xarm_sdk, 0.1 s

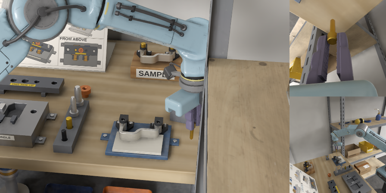R 433 -529 92, -4 -6 -100, 79 -62 0, 12. Camera -437 -496 719, 83 8 -55, 10 -100 1
arm.set_servo_cartesian([433.1, -529.3, 92.1, 179.8, 4.0, 52.0])
arm.set_gripper_position(146)

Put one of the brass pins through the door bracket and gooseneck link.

arm.set_servo_cartesian([454.9, -502.0, 110.1, 179.8, 4.0, 69.5])
arm.set_gripper_position(0)
